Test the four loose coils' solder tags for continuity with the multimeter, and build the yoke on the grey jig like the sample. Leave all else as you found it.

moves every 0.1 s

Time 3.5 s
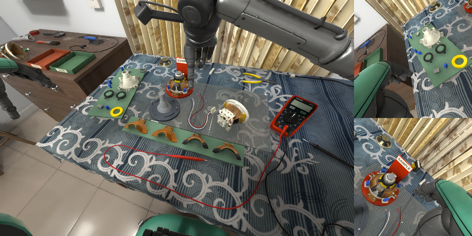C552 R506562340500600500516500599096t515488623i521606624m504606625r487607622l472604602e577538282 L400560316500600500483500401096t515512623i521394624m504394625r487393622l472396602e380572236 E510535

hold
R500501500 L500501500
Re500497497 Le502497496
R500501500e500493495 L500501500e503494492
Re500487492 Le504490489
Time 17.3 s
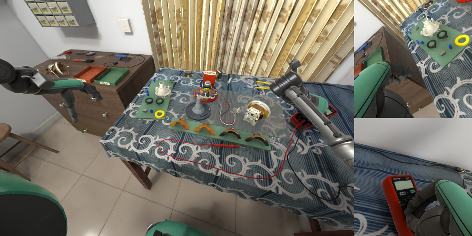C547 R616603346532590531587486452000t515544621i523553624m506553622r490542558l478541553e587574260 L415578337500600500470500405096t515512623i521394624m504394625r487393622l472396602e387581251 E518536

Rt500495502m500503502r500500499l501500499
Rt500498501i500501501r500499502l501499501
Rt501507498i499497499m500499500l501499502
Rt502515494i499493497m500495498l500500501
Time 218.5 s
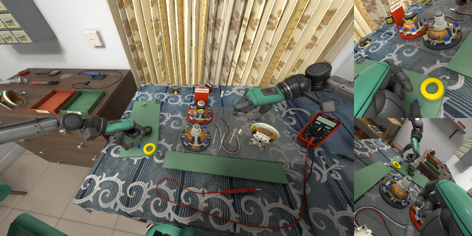C547 R549594333465594501406465502022t517521606i517573608m506544574r490540566l478539559e606549255 L453612320529594481434505425011t517472606i518435608m506456574r490460566l479461560e372535254 E518536

L500514499
L501512500500499500500
L501511499
L500509499
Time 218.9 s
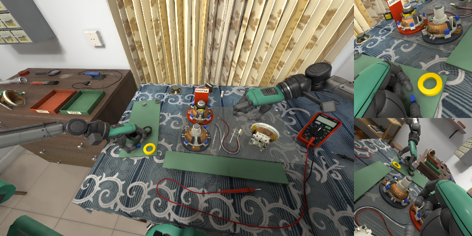C547 R549594333465594501406465502022t517521606i517573608m506544574r490540566l478539559e606549255 L453617319530594481435505424011t517472606i518435608m506456574r490460566l479461560e372536256 E518536

hold
L500502500
hold
L500500500t500495500i500505500
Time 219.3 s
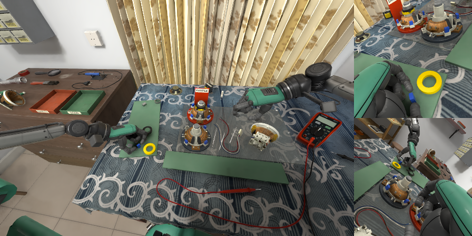C547 R549594333465594501406465502022t517521606i517573608m506544574r490540566l478539559e606549255 L453618319530594481435505424011t517472606i518435608m506456574r490460566l479461560e372536257 E518536

hold
Li500505500
Li500505500
Lt500499500i500505500
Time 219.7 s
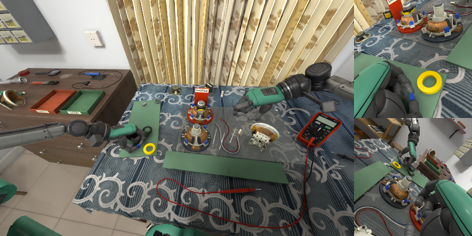C547 R549594333465594501406465502022t517521606i517573608m506544574r490540566l478539559e606549255 L453618319530594481435505424003t517467606i518441608m506456574r490460566l479461560e372536256 E518536

Lt500498500i501505500
Lt500500499i500502499
Lt501496498i501504497m500500498r500500498l500499498
Lt501493496i501507495m500500497r500500497l501500497
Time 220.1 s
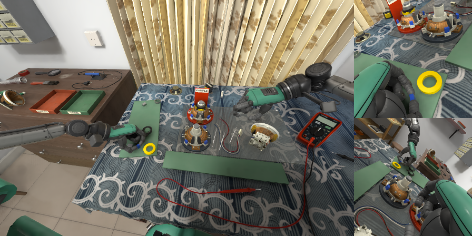C547 R549594333465594501406465502022t517521606i517573608m506544574r490540566l478539559e606549255 L453618319530594481435505424002t518466606i518443608m506456573r490460565l479461558e372536256 E518536

Lt501492496m500500497r500500497l501500497
Lt501491496i502509496m500500497r500500497l501499497
Lt501491496i502509495m500500497r500500497l501500498
Lm500500497r500500497l500500498
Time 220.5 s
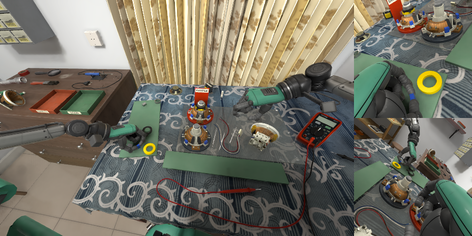C547 R549594333465594501406465502022t517521606i517573608m506544574r490540566l478539559e606549255 L453618319530594481435505424001t518466606i519443608m506456569r490460561l479460555e372536256 E518536

Li501509495m500500497r500500497l500500498
hold
Lm500500497r500499498l500499498
L500497500
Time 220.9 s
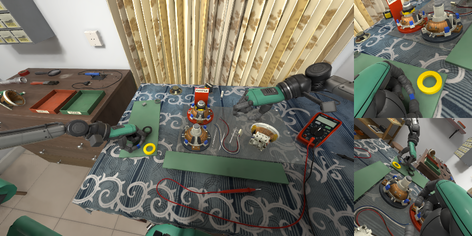C547 R549594333465594501406465502022t517521606i517573608m506544574r490540566l478539559e606549255 L453618319530594481435505424001t518466606i518443608m506456566r491459558l479460553e372536256 E518536

L500493500m500500497r499499498
L500487500
L500483500m500499498r499499499l500499499
L500485500
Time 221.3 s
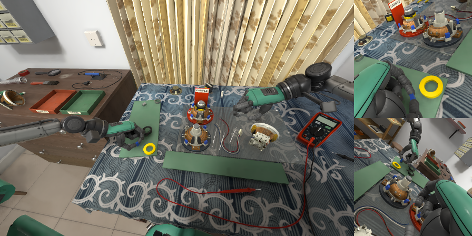C547 R549594333465594501406465502022t517521606i517573608m506544574r490540566l478539559e606549255 L453613320530594481435505424002t518466606i518443608m506455563r490459557l478459551e372535254 E518536

L500492500
Lr500498499
hold
hold
L509499503499501499500
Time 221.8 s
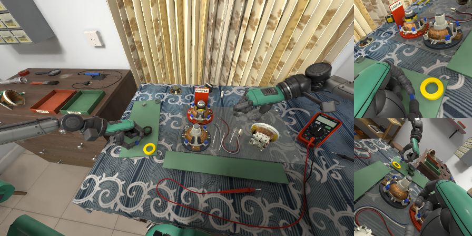C547 R549594333465594501406465502022t517521606i517573608m506544574r490540566l478539559e606549255 L453612320530594481435505424002t518466606i518443608m506455562r490457556l478458551e372535254 E518536

L519498507498502498500
L533497513497503497500
L543496517497503496500
L551496520496504496500
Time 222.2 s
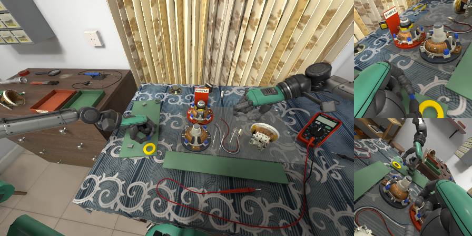C547 R549594333465594501406465502022t517521606i517573608m506544574r490540566l478539559e606549255 L467611325533591475432505427002t518466606i518443608m506455562r490457556l478458551e375538265 E518536

L554496521496504496500
L555495522496504496500e529512550
L554495521496504495500e532508547
L553495521497504496500
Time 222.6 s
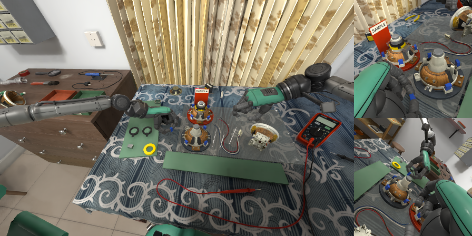C547 R549594333465594501406465502022t517521606i517573608m506544574r490540566l478539559e605549255 L488610333536587467428504431002t518466606i518443608m506455562r490457556l478458551e386543285 E518536

L549498519497503496500
L537501515497502497500
L523505509498501498500
L510507504
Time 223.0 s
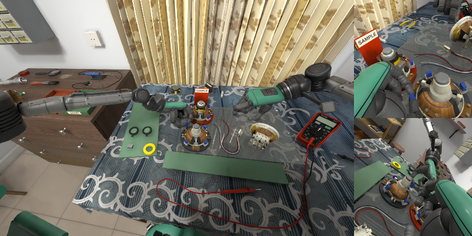C547 R549594333465594501406465502022t517521606i517573608m506544574r490540566l478539559e605549255 L502611339538585463426504433002t518466606i518443608m506455562r490457556l478458551e397546297 E518536

L503506501
hold
hold
L500500500
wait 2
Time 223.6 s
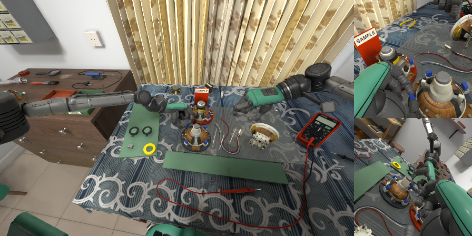C547 R549594333465594501406465502022t517521606i517573608m506544574r490540566l478539559e605549255 L502612339538585463426504433002t518466606i518443608m506455562r490457556l478458551e398547298 E518536

L500502500
L500504500500501500500
L500505500
L500504500
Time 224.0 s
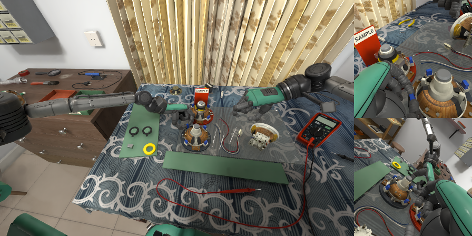C547 R549594333465594501406465502022t517521606i517573608m506544574r490540566l478539559e605549255 L502614339538585463425504434002t518466606i518443608m506455562r490457556l478458551e399548298 E518536

L500504500
L500504500
hold
hold
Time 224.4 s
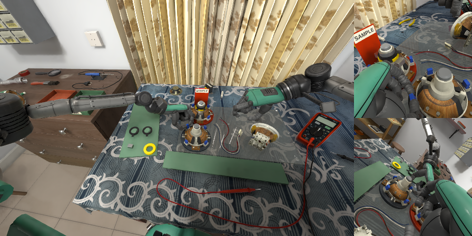C547 R549594333465594501406465502022t517521606i517573608m506544574r490540566l478539559e606549255 L502614339538585463425505434002t518466606i518443608m506455562r490457556l478458551e399549298 E518536

L500504499t500489494i502511493
L500505499t501483490i503516489m500500501r500500501
Lt502481489i504518488
L500505499
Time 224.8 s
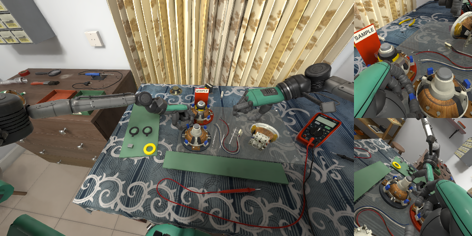C547 R549594333465594501406465502022t517521606i517573608m506544574r490540566l478539559e606549255 L502614340538585463425505434002t518466606i519443608m506455563r490457557l478458551e399549298 E518536

Lr500500499
Lm500500499
hold
L500506499t502476484i505523483
L500509499t502475483i505524482
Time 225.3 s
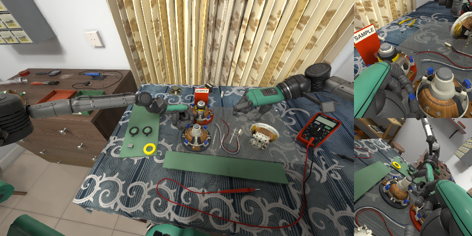C547 R549594333465594501406465502022t517521606i517573608m506544574r490540566l478539559e606549255 L502614340538585463425505434002t518466606i519443608m506455562r490457556l478458551e399549298 E518536

L499512499
L500514498i506524481
L500512498
L500514498
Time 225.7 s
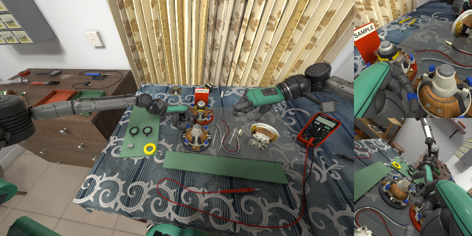C547 R549594333465594501406465502022t517521606i517573608m506544574r490540566l478539559e606549256 L502616340538585464425506434001t518465605i518442608m506455562r490457556l478458551e400550299 E518536

L500516498
hold
L499513498
L499509498
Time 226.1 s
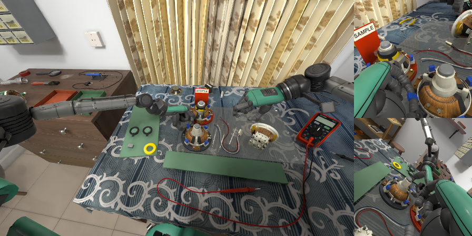C547 R549594333465594501406465502022t517521606i517573608m506544574r490540566l478539559e606549256 L503616341538585464425506434001t518465605i518442608m506455562r490457556l478458551e400550299 E518536

L499505498
L499502498
L500500498
hold
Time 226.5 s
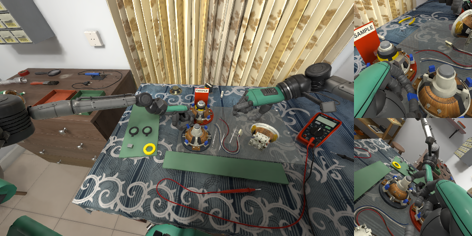C547 R549594333465594501406465502022t517521606i517573608m506544574r490540566l478539559e606549255 L502615339538585463425504434001t518465606i518442609m506455562r490457556l478458551e399549298 E518536

hold
Lt503481488i505520486
Lt501493496i502508496
Lt500501500i500499500
Lt500502500
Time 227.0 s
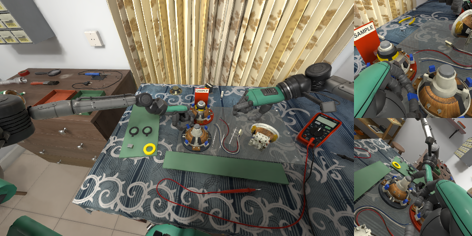C547 R549594333465594501406465502022t517521606i517573608m506544574r490540566l478539559e606549255 L502616339538585463425504434001t518465606i519442609m506455562r490457556l478458551e399550298 E518536

Lt500503500i499498500
Lt500503500i500498500
Lt500505500i499493500m500501502r500501501l500501501
Lt500503501i499493500m500501506r500501502l501502503
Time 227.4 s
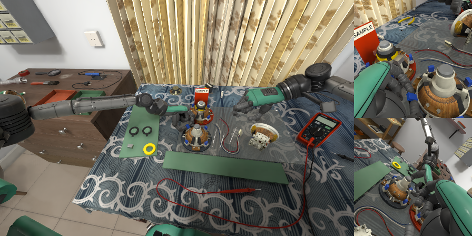C547 R549594333465594501406465502022t517521606i517573608m506544574r490540566l478539559e605549255 L502616339538585463425504434007t518469605i518439608m506455563r490457556l478459551e399550298 E518536

Lt500501501m500502507r500502506l501502505
Li500499500m500501507r500501504l500501504
L500498500i500501500m500500506
L500493500i500502500r500502503l500500502
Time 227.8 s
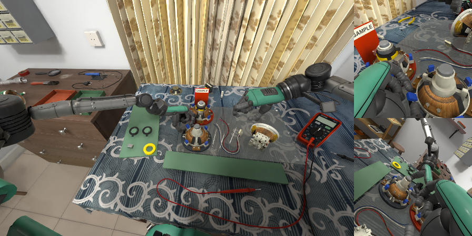C547 R549594333465594501406465502022t517521606i517573608m506544574r490540566l478539559e605549255 L502616339538585463425504434010t518470606i517434608m506457572r490459561l478461556e399550298 E518536

L499487500r500502503
L499482500r500501503l501500502e496489499
L500481499
L501486500r500499501l500500502
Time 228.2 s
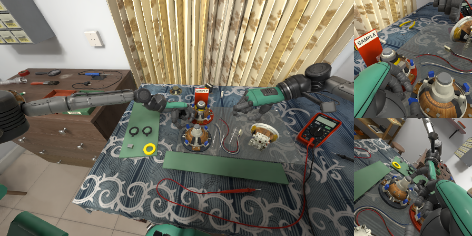C547 R549594333465594501406465502022t517521606i517573608m506544574r490540566l478539559e606549255 L502610339538585463425505434009t518470606i517436608m507457574r490461565l479461558e398546298 E518536

Lr500499501
L500499500r500499501l500500501
hold
hold
L498503502500501500500t500502500i500499500
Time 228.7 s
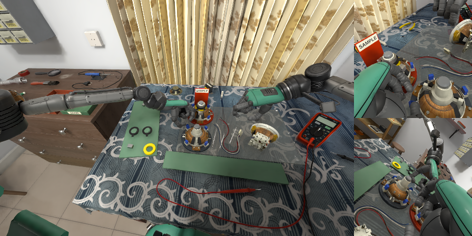C547 R549594333465594501406465502022t517521606i517573608m506544574r490540566l478539559e605549255 L502608339538585463425504434009t518470606i517436608m507457574r490460566l478461559e398546298 E518536

L497506504501502500500
L496508506
L496507505501502501500
L498505503
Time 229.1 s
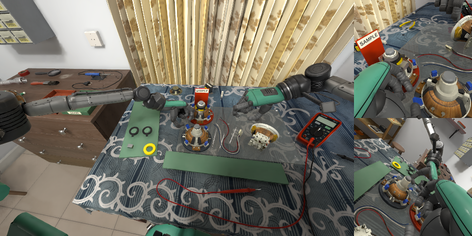C547 R549594333465594501406465502022t517521606i517573608m506544574r490540566l478539559e605549255 L501611341536586463424505436011t518472606i518435608m506457574r490460566l478461559e399547298 E518536

L499502501
hold
hold
hold
L500502500496500497500
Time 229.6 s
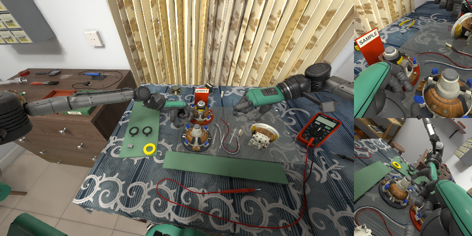C547 R549594333465594501406465502022t517521606i517573608m506544574r490540566l478539559e605549255 L501612341536586463423504436011t518472606i518435608m506457574r490460566l478461559e399548298 E518536

L501504499493500495500
L501506498491500493500
L502505498492500494500
L502506497495500496500
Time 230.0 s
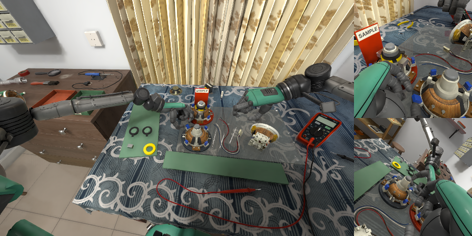C547 R549594333465594501406465502022t517521606i517573608m506544574r490540566l478539559e605549255 L501613341542579455424504436011t518472606i518435608m506457574r490460566l478461559e400552298 E518536

L502505497
hold
L501501499
hold
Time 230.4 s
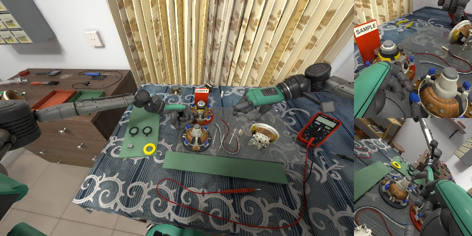C547 R549594333465594501406465502022t517521606i517573608m506544574r490540566l478539559e605549255 L502615340543577453424504436011t518472606i518435608m506457574r490460566l478461559e400553298 E518536

Lt500495500i501506500
hold
Li501506500
Lt500498500i501506500
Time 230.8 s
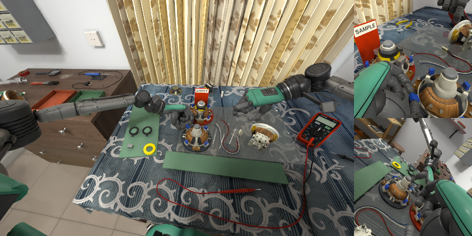C547 R549594333465594501406465502022t517521606i517573608m506544574r490540566l478539559e605549255 L502615340543577453424504436004t518467607i518440608m506457574r490460566l478461559e400553298 E518536

Li500506500
Li500501499
Lt500498498i500503497
Lt500494496i501506495m500500497r500500497l501500497
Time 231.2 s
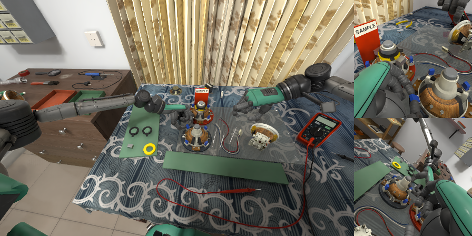C547 R549594333465594501406465502022t517521606i517573608m506544574r490540566l478539559e605549255 L502615340543577453424504436002t518467607i518443608m507457574r490460566l478461559e400553298 E518536

Lt501492496i502509495
Lm500500497r500500497
Lt501492496i502510495m500500497r500500497l501500498
Lt500491496m500500497l501500498
